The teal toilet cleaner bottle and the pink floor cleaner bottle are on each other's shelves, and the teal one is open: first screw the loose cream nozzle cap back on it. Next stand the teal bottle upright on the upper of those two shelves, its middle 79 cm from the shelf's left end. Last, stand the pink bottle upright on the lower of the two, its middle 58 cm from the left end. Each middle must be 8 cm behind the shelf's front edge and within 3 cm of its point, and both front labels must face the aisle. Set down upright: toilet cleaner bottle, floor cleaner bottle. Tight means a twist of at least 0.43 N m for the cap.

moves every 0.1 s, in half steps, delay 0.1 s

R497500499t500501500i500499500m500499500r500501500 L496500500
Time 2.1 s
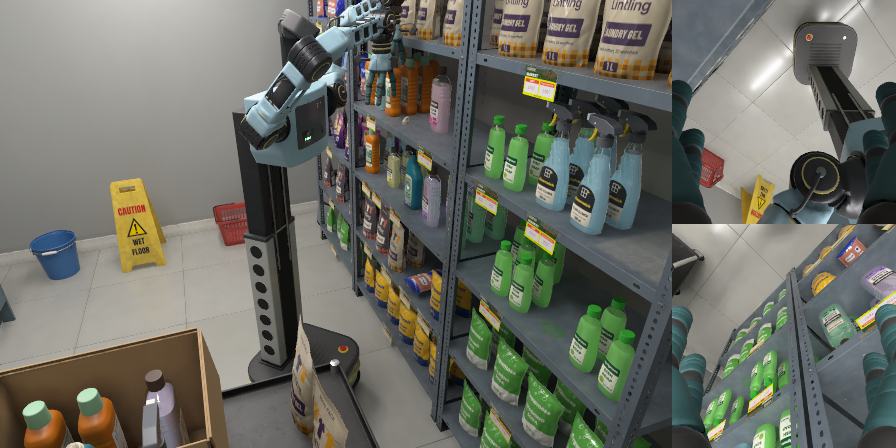C528 R535584629500600500546500589112t519434631i519566631m481566631r481434631e483546576 L549568687500600500454500411112t519566631i519434631m481434631r481566631e503544740

R502522490498496486500t500503501i500495502m500495502r500505502 L487524490496506500500e517520519
R513558479496490465500t500507502i500489503m500489503r500511503 L476562478489514500500e528542542
R520590466495484446500t500503501i500496501m500496501r500504501 L468598465483524501500
R525608457495478437500t500507501i500490502m500490502r500510502 L463618459478530500500
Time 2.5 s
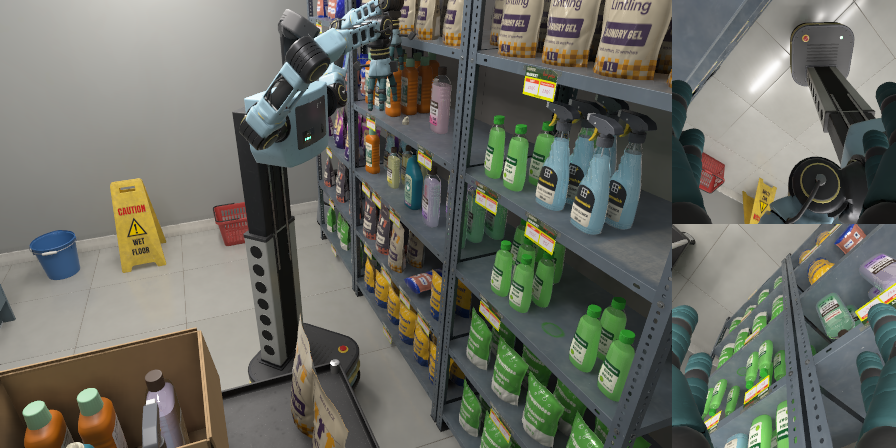C528 R538589627511599498543497590104t519439632i519559633m481559633r481441633e481546573 L548574685500600497451497413112t519566631i519434631m481434631r481566631e505546743

R526616453498476434500t500500499i500501500m500501500r500499500e452514416 L467626457475532502500
R525618451499474435500t500506501i500490502m500490502r500510502e453518424 L474628459470534501500
R520618448501474439500t500499499i500501499m500501499r500499499e459522433 L482630462467534503500
R517616447500474444500t500505501i500492501m500492501r500508501e468526438 L490628465463534505500e563646552
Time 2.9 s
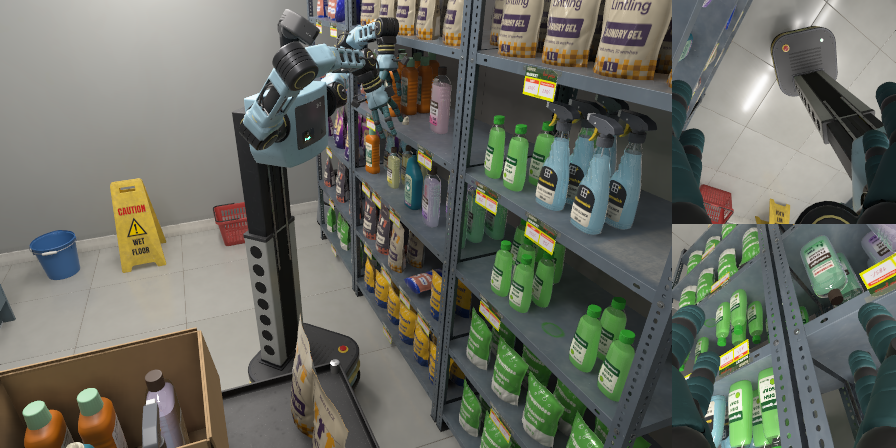C528 R544608619546589500528486595095t519443633i519554634m481554634r481446634e474548560 L543595678497598483436485425112t519566631i519434631m481434631r481566631e512559753

R513616447502474447500t500498499i500505498m500505498r500495498 L494630464460534503500e532624541
R507618445503476451500t500504500i500496500m500496500r500504500 L498632464458534504500e491574530
R498620442507478454500t500498499i500505498m500505498r500495498 L500634468458530504500
R490620439508480458500t500505501i500493501m500493501r500507501 L504634472457524505500
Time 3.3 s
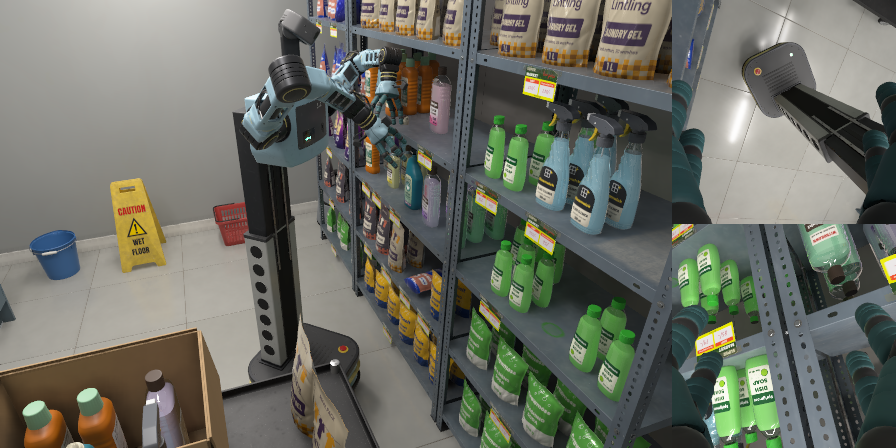C528 R548627610570571508510480597092t519445633i519553634m481553634r481447634e470554549 L543617672489592463424468444112t519566631i519434631m481434631r481566631e518579760

R481618439507484460500t500499499i500504498m500504498r500496498 L506634478459516506500
R472616438506488463500t500504500i500495500m500495500r500505500e457676407 L509636485461506505500
R461614438504494464500t500498499i500503499m500503499r500497499e422698416 L506638493467498503500
R447610435503498466500t500497499i500505498m500505498r500495498 L502640499470490501500
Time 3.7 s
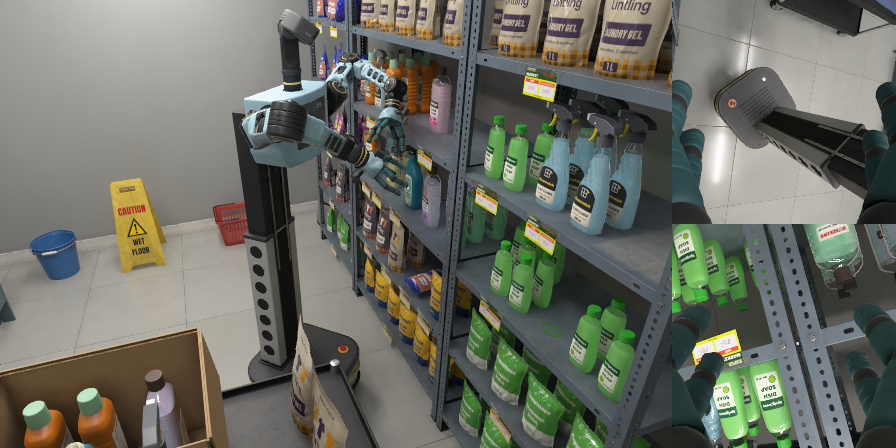C528 R546646600582554518496475597089t519447632i519552633m481552633r481448633e469576534 L544639667480580444421452461112t519566631i519434631m481434631r481566631e514581762

R432604435500500468500t500497499i500505498m500505498r500495498e357674458 L494640502478480498500
R417598435495502467500e349640480 L489642509482472494500
R404590436491504467500t500502500i500498500m500498500r500502500e350604497 L483642516489462489500
R395582440486502467500t500509501i500487502m500487502r500513502e366566510 L480640524494452485500
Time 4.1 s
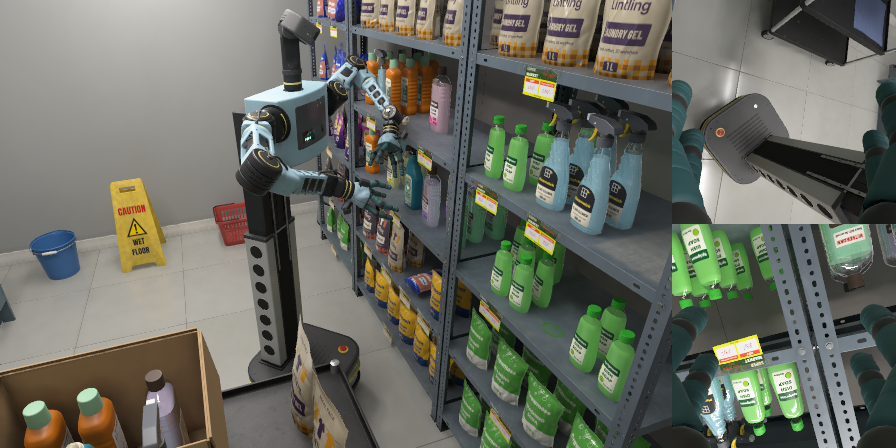C528 R537662590591538518491476597096t519444631i519556631m481556631r481444631e449605525 L544662666486571431425447461112t519566631i519434631m481434631r481566631e517584762

R400566453487500469500t500503501i500495501m500495501r500505501 L480622530499452483500e540508486
R416550465489498474500t500510501i500484501m500484501r500516501 L482590529502458484500e553492476
R436532477491496478500t500496499i500505498m500505498r500495498 L485562528503466486500e551494472
R447524483492496482500e463506509 L489548526504470488500e540502477
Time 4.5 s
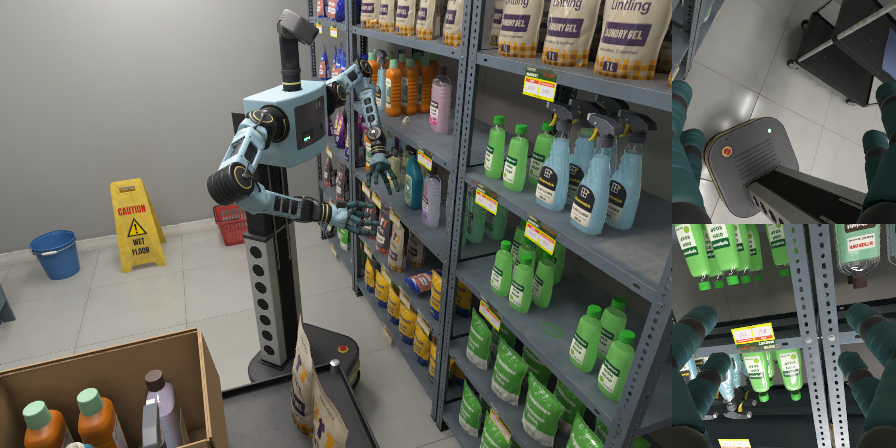C528 R522671583596524516488484598077t519452632i519545633m481545633r481455633e431613527 L541680669509569428433451444112t519566631i519434631m481434631r481566631e523587760

R453520485493496483500e466506507 L490544524505474487500
R452520483493496483500t500499499i500504499m500504499r500496499e474504506 L488544524505472487500
R432522476489492472500i500501500m500501500r500499500e475506508 L486554534507462480500
R410526470485488463500t500501500e476512510 L483566544510450472500
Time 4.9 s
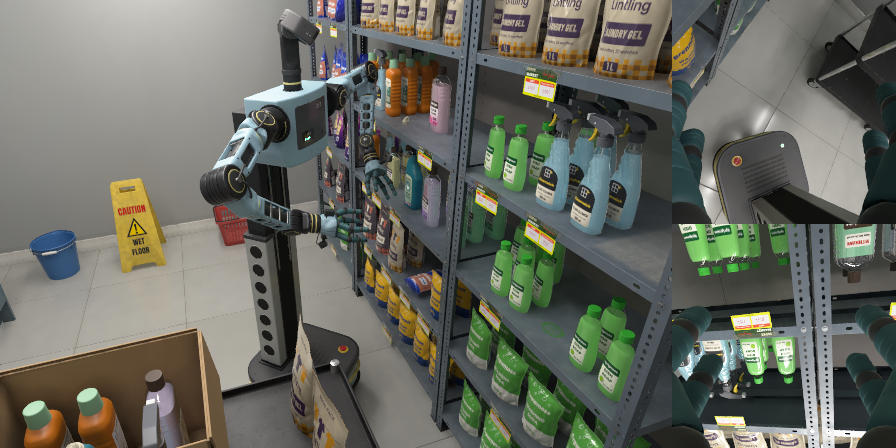C528 R514675580597515517484490598090t519446631i519553631m481553631r481447631e425614528 L540688673525569432439457433112t519566631i519434631m481434631r481566631e528589757

R421522476486488467500 L484570554512442467500
R450512488 L487566562514438462500
L492556568515438459500
L498548572517438456500
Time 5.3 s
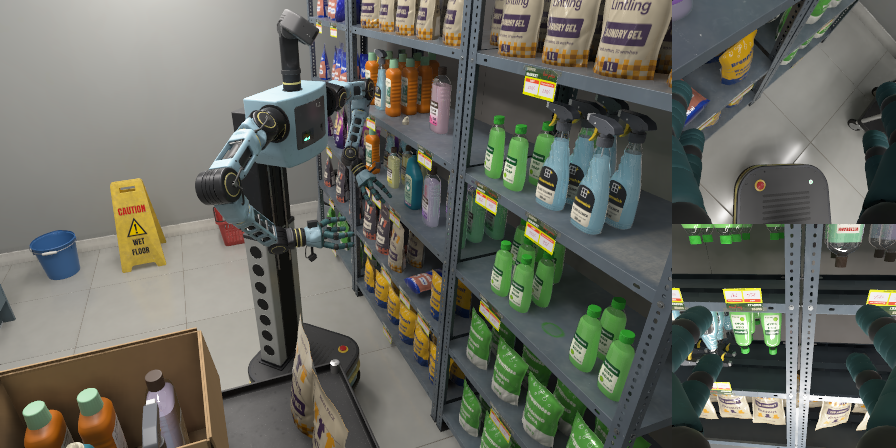C528 R503677577598501522478500598090t519447631i519553631m481553631r481447631e422615529 L539699681557565449456471415112t519566631i519434631m481434631r481566631e526605758

R498500501 L504538576518438454500
L509530579517440452500
L515520583518442449500
L523512586518442449500
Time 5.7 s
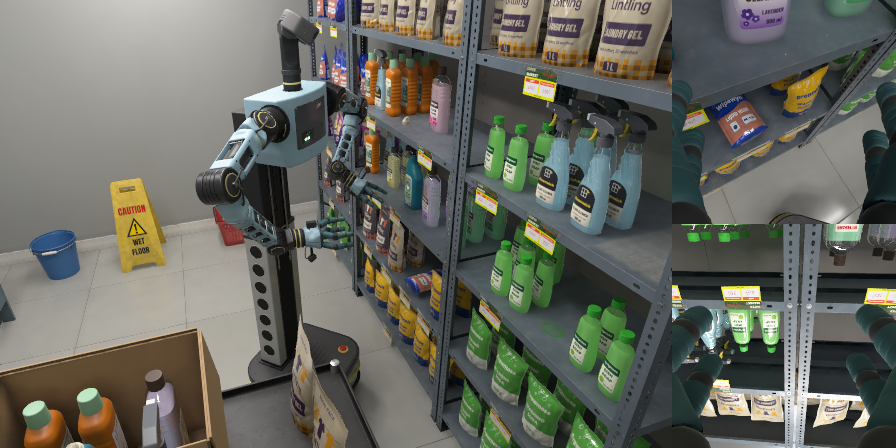C528 R503677577597500522478500597090t519447631i519553631m481553631r481447631e422615529 L541705695584550478482487402112t519566631i519434631m481434631r481566631e519623757

L531504591517444447500
L540498596516444446500
R500500500 L546492600518446445500
L550484600518450445500e468544474
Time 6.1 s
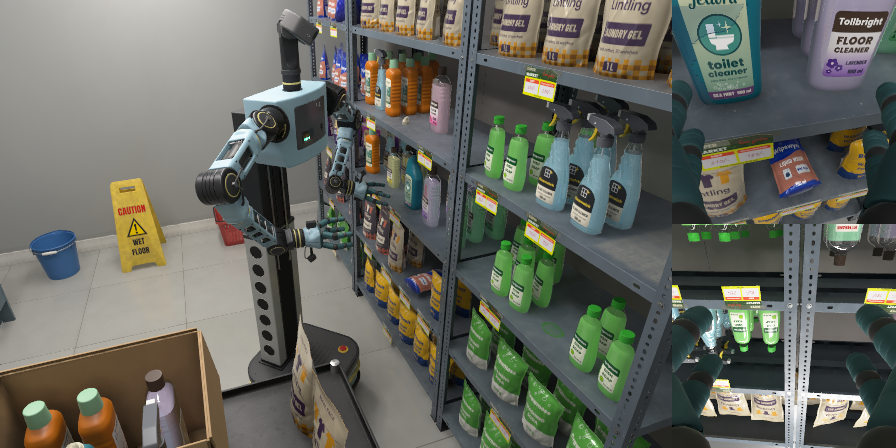C528 R503677576597500522478500597090t519447631i519553631m481553631r481447631e422615529 L547705710597523510511498401112t519566631i519434631m481434631r481566631e512635753

L540486576513464458500e473530483
L523490545507478475500
hold
hold
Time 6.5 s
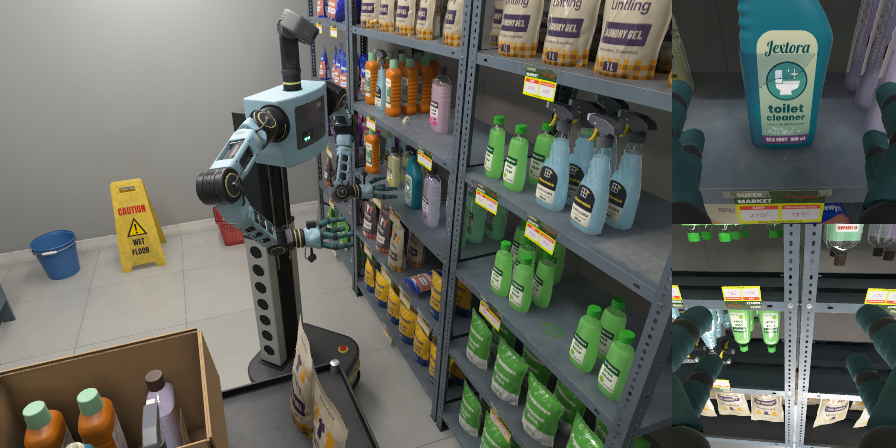C528 R503678576598500522478500598090t519447631i519553631m481553631r481447631e422615529 L552703722596501530530500404112t519566631i519434631m481434631r481566631e507640750

hold
hold
L534494503500496500500e502496504
L564488508500492500500e507492506
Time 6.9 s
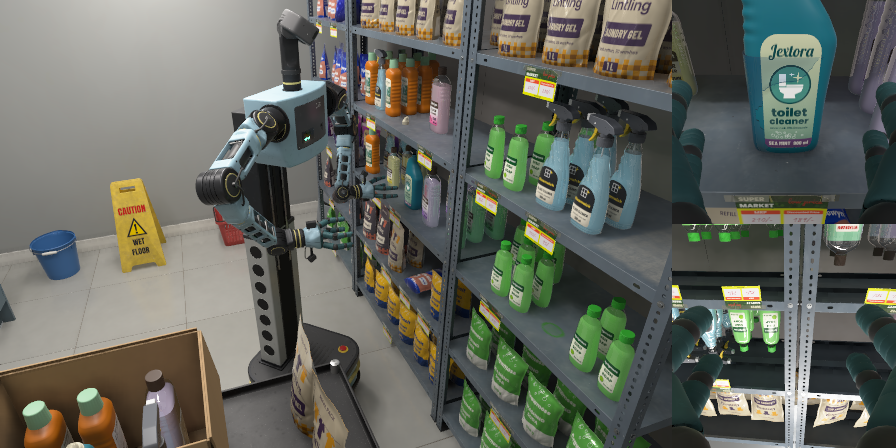C528 R503677576598500522478500598090t519447631i519553631m481553631r481447631e422615529 L553702723595500531531500405112t519566631i519434631m481434631r481566631e507641750

L582486514500492500500
L581488518500494500500
L574492521
L568496524
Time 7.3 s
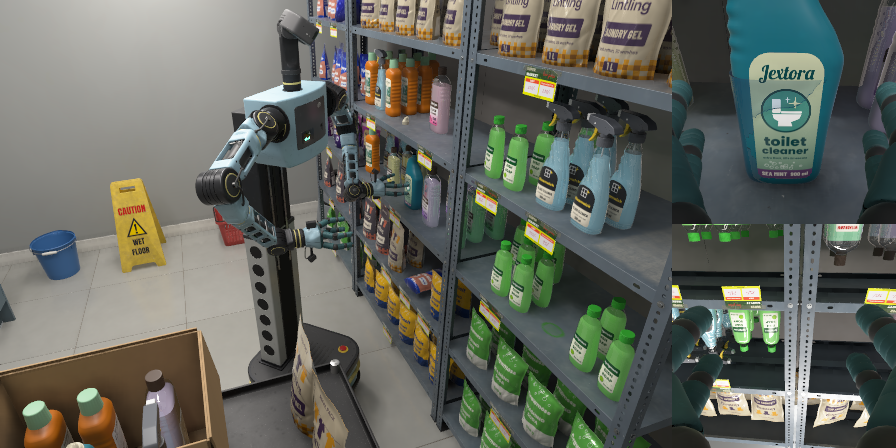C528 R503677576598500522478500598090t519447631i519553631m481553631r481447631e422615529 L565700725594500535535500406112t519566631i519434631m481434631r481566631e509639751

L565498525
L562498524t500499501i500502501m500502501r500498501
L559500523t500499500i500501500m500501500r500499500
L552500522
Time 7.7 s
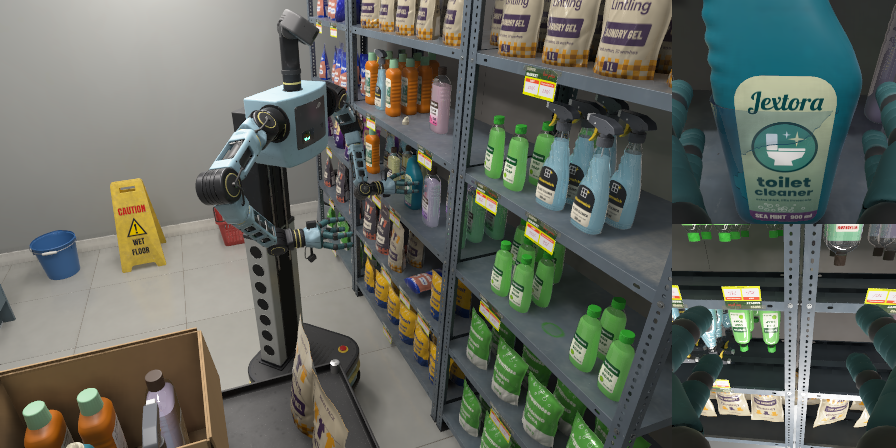C528 R503677576598500522478500598090t519447631i519553631m481553631r481447631e422615529 L576700729594499535535500406112t519566631i519435631m481435631r481565631e512638751

L537498515
L518498508
hold
Lt500496500i500504500m500504500r500496500
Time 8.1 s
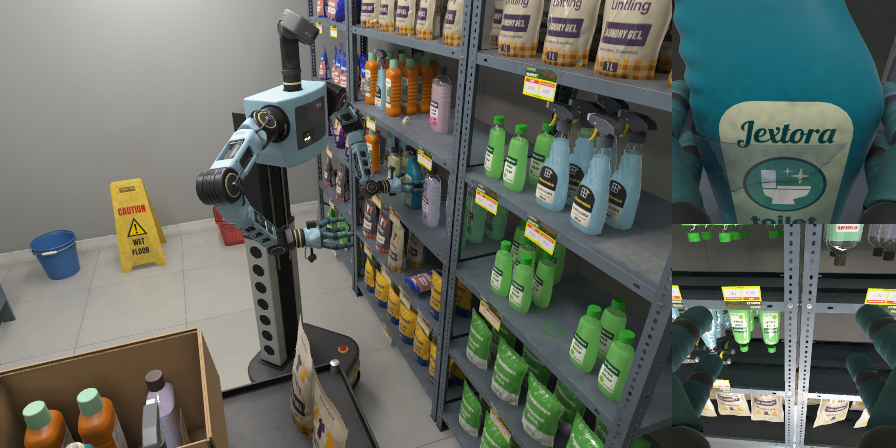C528 R503677576598500522478500598090t519447631i519553631m481553631r481447631e422615529 L582700731594500535535500406112t519565631i519435631m481435631r481565631e514637751

Lt500493502i500511503m500511503r500489503
Lt500496500i500504500m500504500r500496500
Lt500492502i500512503m500512503r500488503
Lt500483503i500525503m500525503r500475503
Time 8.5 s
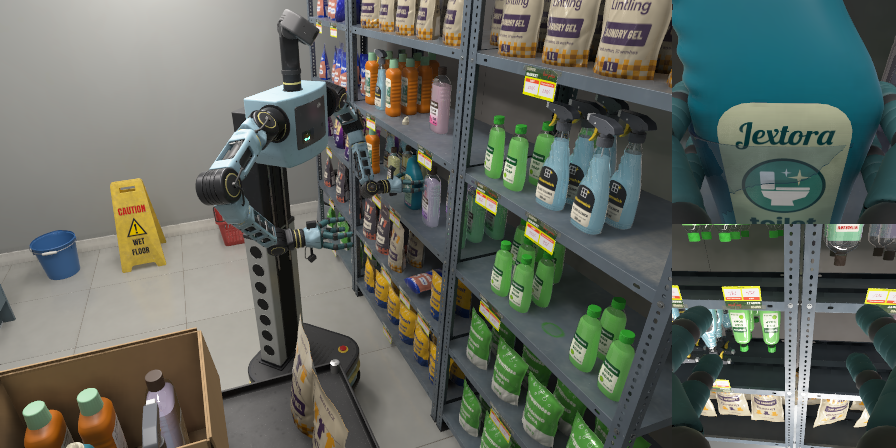C528 R503678576598500522478500598090t519447631i519553631m481553631r481447631e422615529 L582700731594500535535500406104t519561632i519440632m481440632r481560632e515637751

Lt500480503i500531503m500530503r500470503
Lt500479503i500533502m500532502r500468502
Lt500474503i500540501m500540501r500460501
L498500501500500500500t500474503i500542500m500542500r500459500
hold
Lt500474503
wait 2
L494488500
L487476499
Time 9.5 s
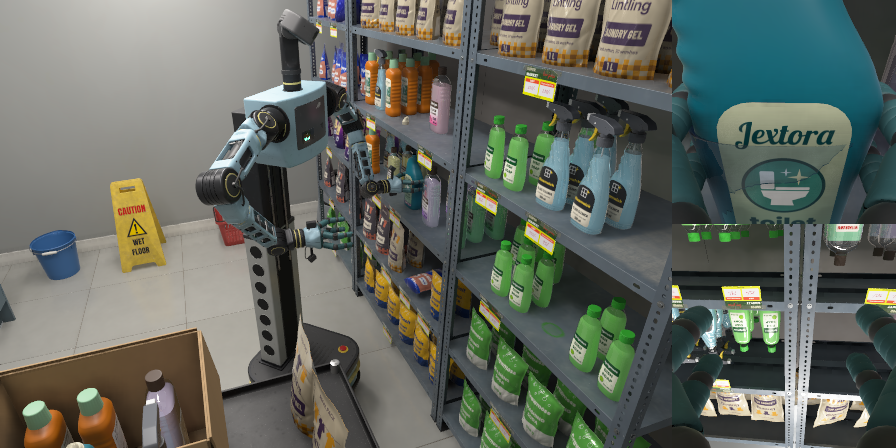C528 R503678576598500522478500598090t519447631i519553631m481553631r481447631e422615529 L582700731594500535535500406098t519558632i519444633m481444633r481556633e515637751

L466472492
L443476483
L422482474
L410486470
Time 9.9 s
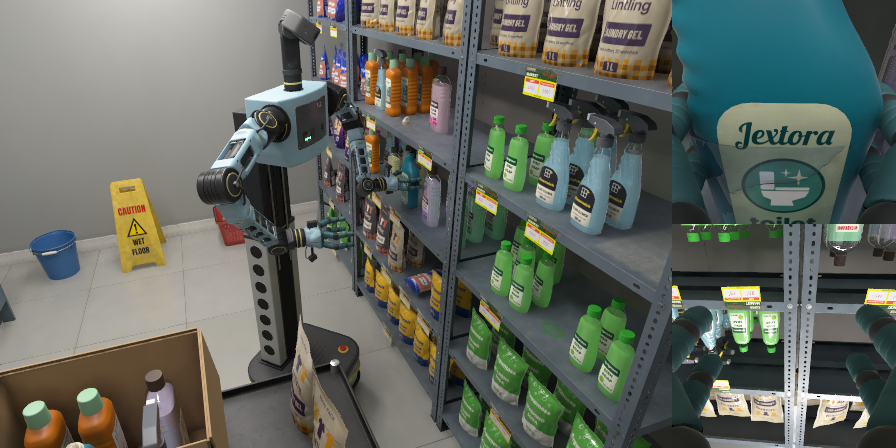C528 R503677577598500522478500598090t519447631i519553631m481553631r481447631e422615529 L577697729594501535535500406098t518558632i519443633m481444633r481556633e514635753

L405490468
L398490469500502500500
L388482471500514500500e454500510
L378470473499528498500e443480524
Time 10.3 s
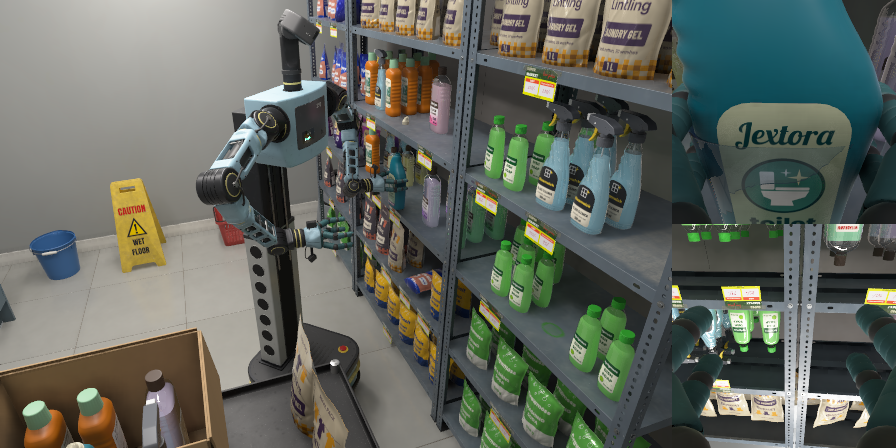C528 R503677577598500522478500598090t519447631i519553631m481553631r481447631e422615529 L561696724594501534534500406098t518558632i519443633m481444633r481556633e510636753

L377454469501540497500e442464533
L383442458501546497500e459458532
L403436443501550497500
L424434427499550498500
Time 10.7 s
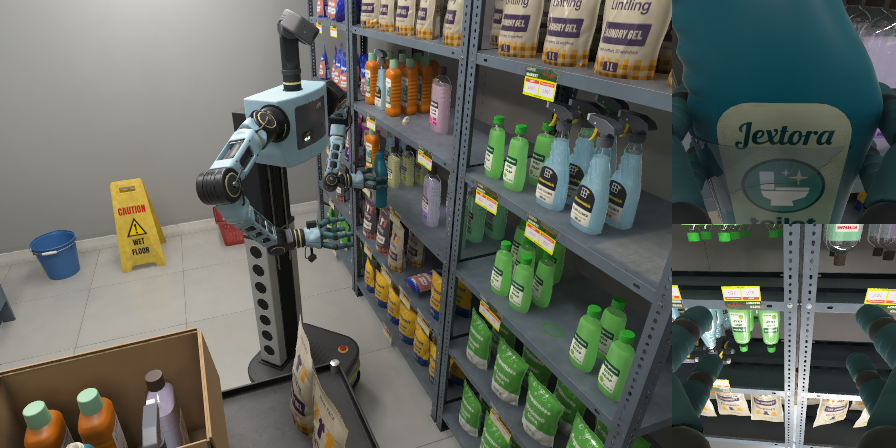C528 R503677577597500522478500597090t519447631i519553631m481553631r481447631e422615529 L542689718599501513513500401098t518558632i519443633m481444633r481556633e502631757

L448436411499552498500
L465442400499552498500
L481450391501552497500
L490458387501552497500
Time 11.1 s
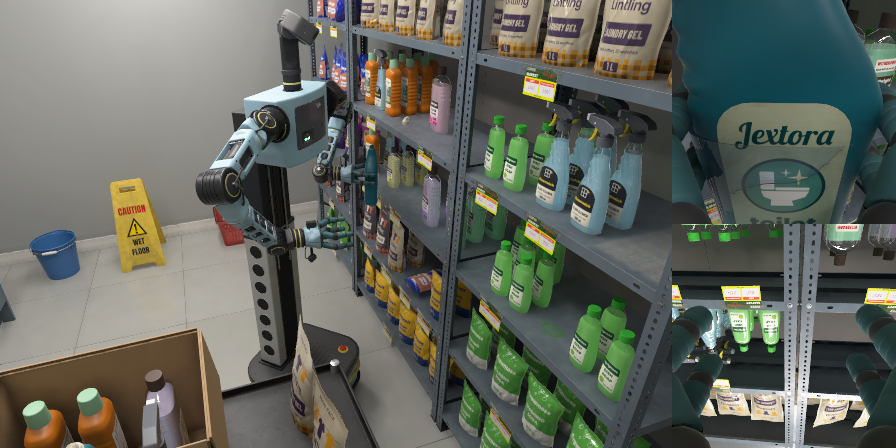C528 R503677577598500522478500598090t519447631i519553631m481553631r481447631e422615529 L534680703599501485485500401098t518557632i519443633m481444633r481556633e503626760

L498466382501552497500
L502474380500552500500
L506482378500552500500
L508488378500552500500
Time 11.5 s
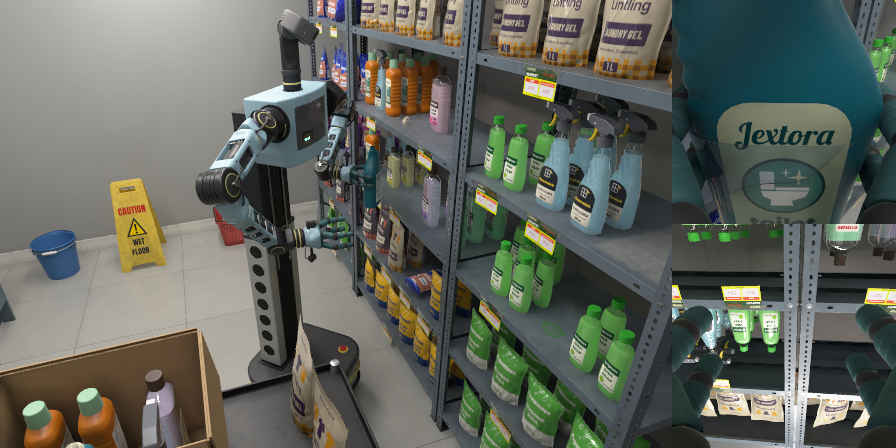C528 R503677577598500522478500598090t519447631i519553631m481553631r481447631e422615529 L533675684591500458458500409098t518557632i519443633m481444633r481556633e506625760

L509492375499552498500
L509494375500552500500
L508496373502554499500
L509498371502554499500
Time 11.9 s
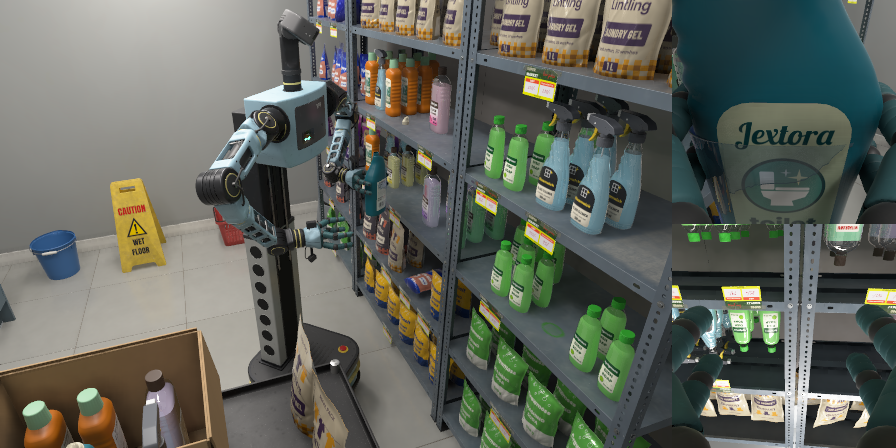C528 R503677576598500522478500598090t519447631i519553631m481553631r481447631e422615529 L535674663576500435435499424098t518557632i519443633m481444633r481556633e509628758

L508500367502554499500
L507500365502552499500
L506498363502550499500
L506494363502548499500
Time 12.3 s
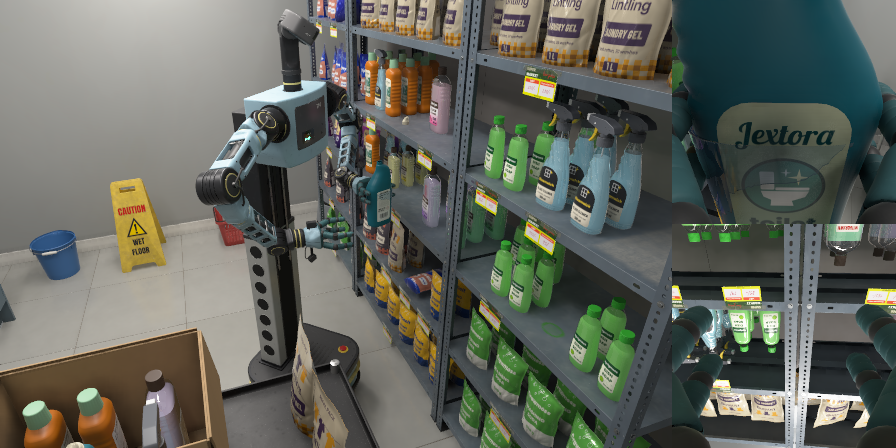C528 R503678576598500522478500598090t519447631i519553631m481553631r481447631e422615529 L536675640554499416416500446098t518557632i519443633m481444633r481556633e512635753

L503488362501546502500
L502484365503542501500e544552423
L501478372503536501500e541548420
L501472383502530499500e530546421
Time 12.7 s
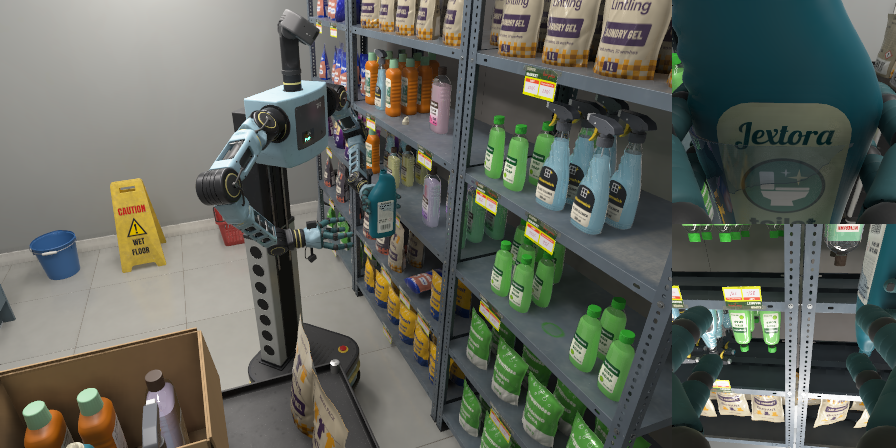C528 R503678576598500522478500598090t519447631i519553631m481553631r481447631e422615529 L537674617533500405405500467098t518557632i519443633m481444633r481556633e517645742

L501464393500524500500
L500458400500518500500
L498452408499512498500e422570417
L498450416499508498500e370578405
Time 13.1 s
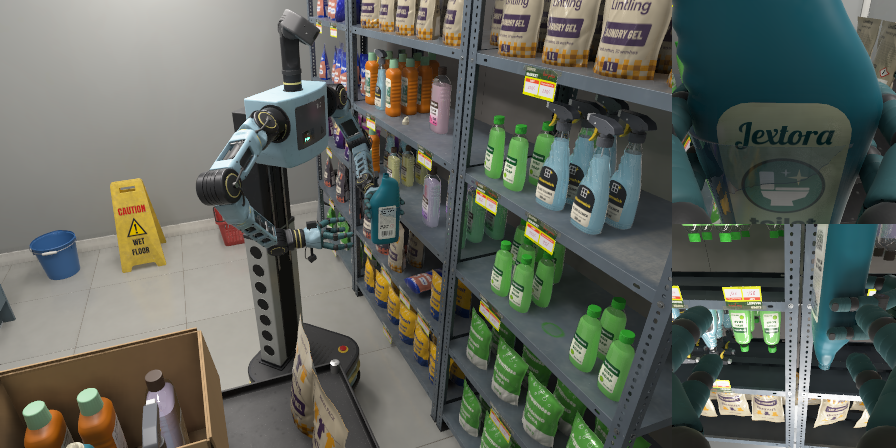C528 R503678576598500522478500598090t519447631i519553631m481553631r481447631e422615529 L537670599520500402402500480098t518557632i519443633m481444633r481556633e520653729

L502452432500502500500e349568398
L506456446e367546399
L508464458503494501500e399528412
L507468465e431516427
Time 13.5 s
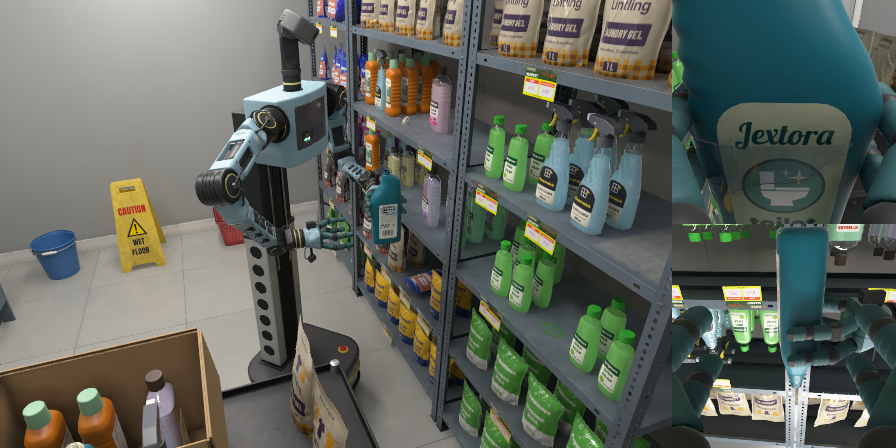C528 R503678576598500522478500598090t519447631i519553631m481553631r481447631e422615529 L537662587518499402402501482098t518557632i519443633m481444633r481556633e501664714

L506476478
L502484490
hold
hold
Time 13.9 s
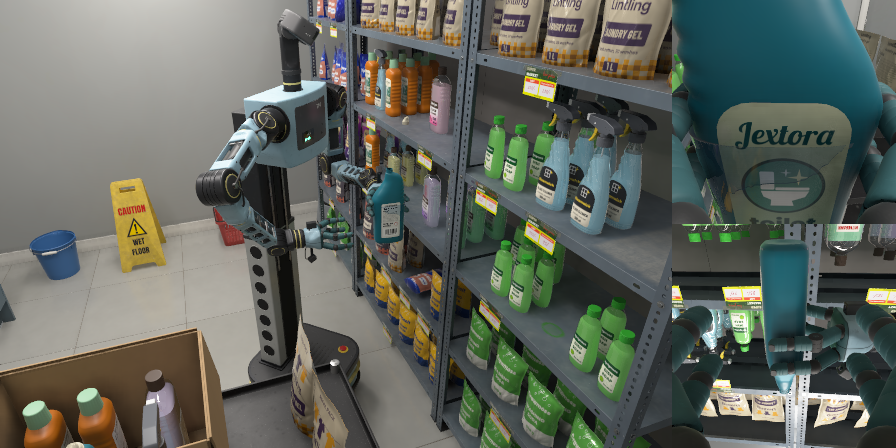C528 R503678576598500522478500598090t519447631i519553631m481553631r481447631e422615529 L538659583520500402402500480098t518557632i519443633m481444633r481556633e493666705

hold
hold
hold
hold
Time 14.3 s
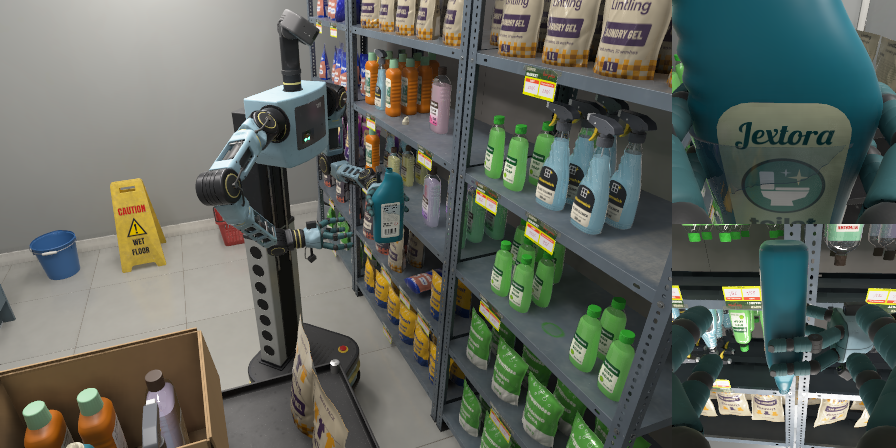C528 R503678576598500522478500598090t519447631i519553631m481553631r481447631e422615529 L538659583520500402402500480098t518557632i519443633m481444633r481556633e492666705

L496494506
hold
hold
hold
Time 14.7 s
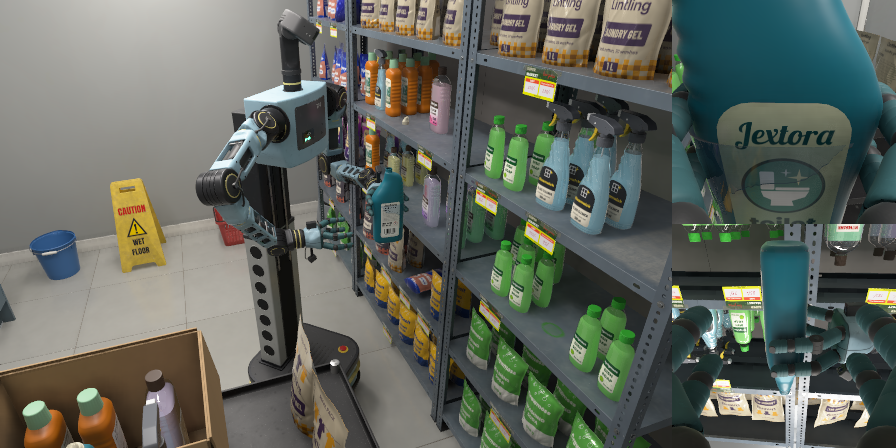C528 R503678576598500522478500598090t519447631i519553631m481553631r481447631e422615529 L537659583520500402402500480098t518557632i519443633m481444633r481556633e492666705

hold
R531498511t500501500i500499500m500499500r500501500
R562498518t500506501i500492501m500491501r500508501
R586498525t500503500i500497500m500497500r500503500
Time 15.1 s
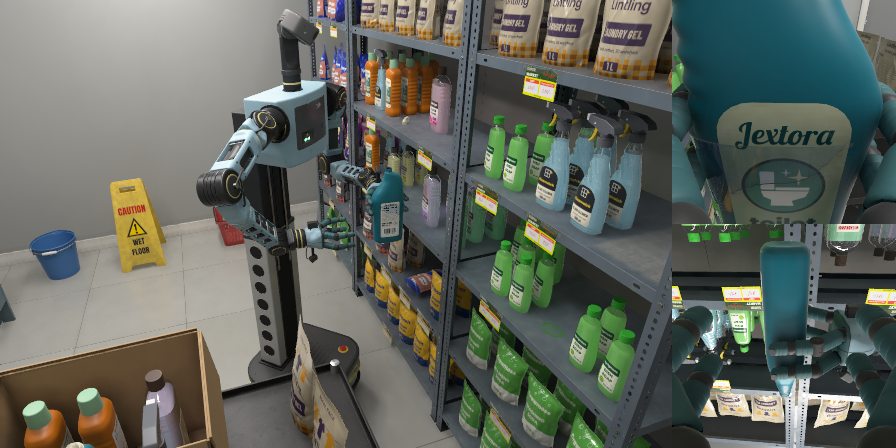C528 R505678577598500522478500598089t519448631i519553631m481553631r481447631e422616529 L537659583520500402402500480098t518557632i519443633m481444633r481556633e492666705

R593498526t500508501i500488501m500488501r500512501
R593498526t500501500i500499500m500500499r500501500
R588498524t500507500i500489500m500489500r500511500
R579496524t500501499i500500499m500501499r500499499
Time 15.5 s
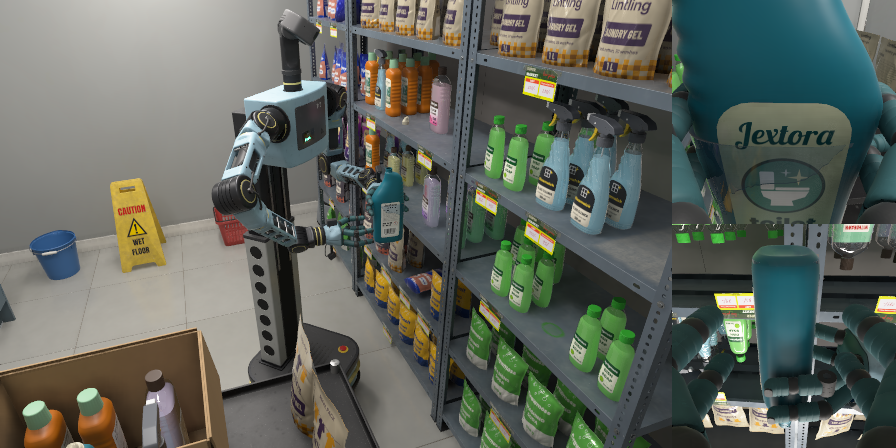C528 R520678580597499522478500597075t519454632i519545632m481545631r481455632e431621529 L537659583520500402402500480098t518557632i519443633m481444633r481556633e492666705

R571496520t500506499i500490499m500489499r500510499
R567496520t500500499i500500499m500499500r500500499
R560498519t500501500i500501500m500501500r500499500
R541498515
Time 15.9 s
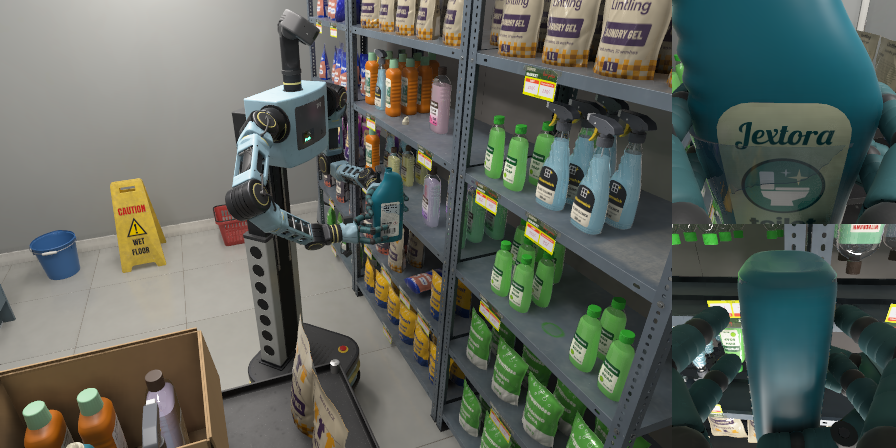C528 R533677583597499522478500597066t519458631i519539631m481539631r481460631e439626530 L537659583520500402402500480098t518557632i519443633m481444633r481556633e492666705

hold
hold
Rt500506500i500494500m500494500r500506500
R499498503t500512500i500488500m500488500r500511500
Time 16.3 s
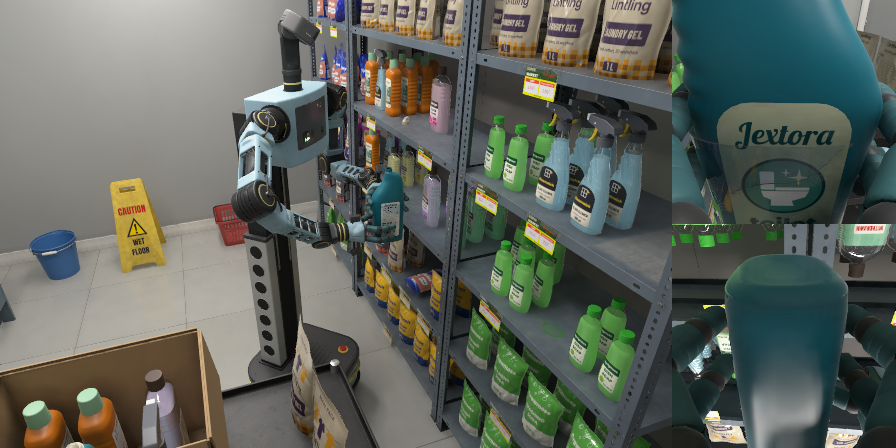C528 R537677584598500522478500598068t519458631i519542631m481542631r481458631e443627531 L537659583520500402402500480098t518557632i519443633m481444633r481556633e492666705

Rt500512500m500488500r500512500
Rt500512500i500488500m500488500r500512500
Rt500504499i500493499m500493499r500506499
Rt500514497i500477495m500477495r500521495
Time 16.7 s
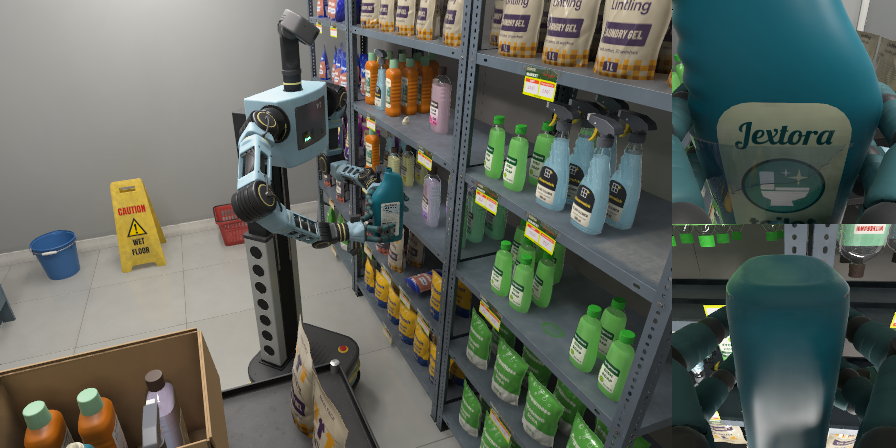C528 R537677584598500522478500598052t519467632i519535632m481535632r481466632e443627531 L537659583520500402402500480098t518557632i519443633m481444633r481556633e492666705

Rt500523493i500463487m500463487r500535488
Rt500527492i500459484m500459484r500539485
Rt500526492
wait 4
R496498506
Lt501473503i499542500m499542500r499460500
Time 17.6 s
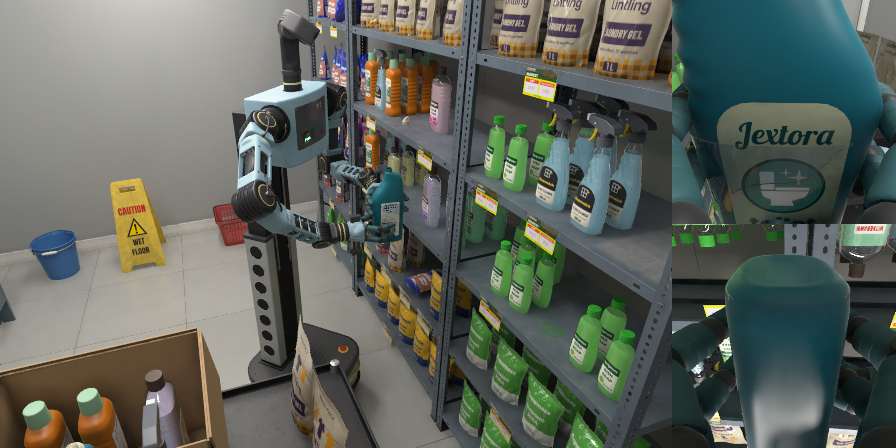C528 R537677584598500522478500598050t519468631i519534631m481533631r481468631e443627531 L537659583520500402402500480098t518557632i519443633m481444633r481556633e492666705

hold
hold
hold
L499498503
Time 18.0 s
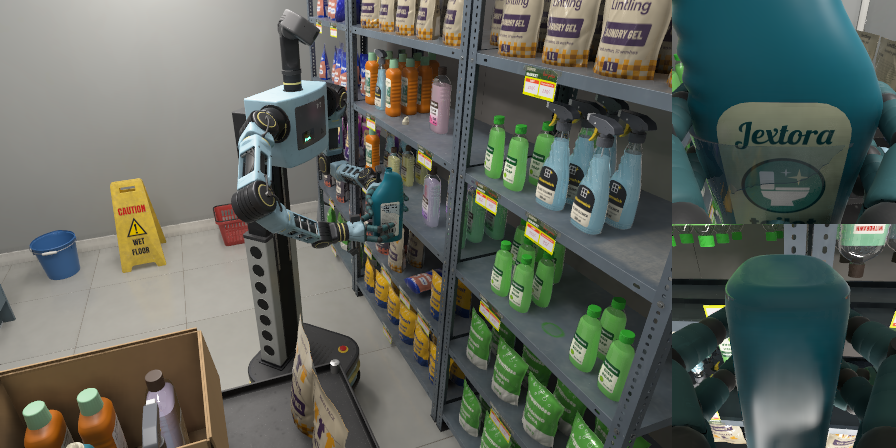C528 R537677584598500522478500598050t519468631i519534631m481533631r481467631e443627531 L537659583520500402402500480098t519557632i519443633m481444633r481556633e492666705

R498506505e506506500 L499504503e498508496
R497516503e506514500 L499514503e498518496
R497526503e504528498 L499526503e498530496
R497536503e502538499 L501536502e500540496
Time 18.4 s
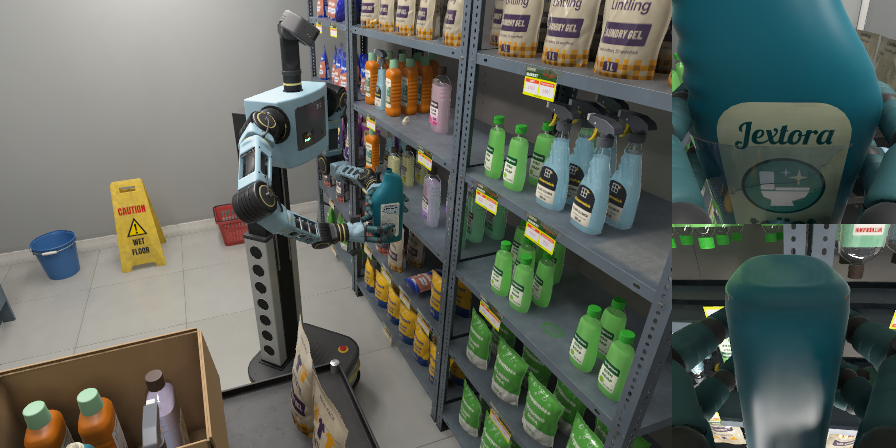C528 R537679584598500522478500598050t519468631i519534631m481533631r481467631e443628531 L537660583520500402402500480098t519557632i519443633m481444633r481556633e491667705

R497546503e501548502 L501546502e504548498
R497556503e503556503 L499556503e509552501
R497564503e503560503 L499562503e512554504
R497560503e503560503 L499558503e510554502
